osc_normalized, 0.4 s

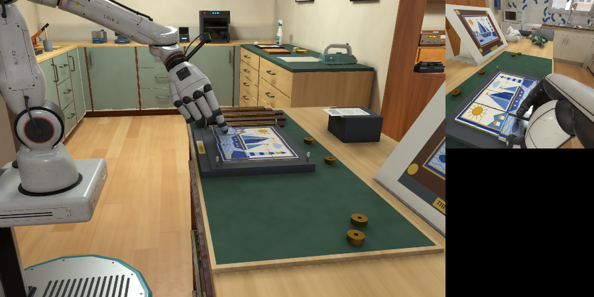R 549 -55 59, 50 -3 -86, 1 -100 4, 24, tips 21 35 176, 22 98 178, 9 62 105, -14 57 92, -31 57 82. Base. Camera 428 -999 346, 12 93 -36, 99 -13 1

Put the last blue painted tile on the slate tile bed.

[-0.004, -0.041, 0.006, -0.019, -0.006, 0.002, 0.66, -0.001, 0.007, 0.001, 0.000, 0.000, 0.000, 0.000, 0.000, 0.000, 0.000, 0.000, 0.008, 0.001, -0.006, 0.008, 0.000, 0.000, 0.000]
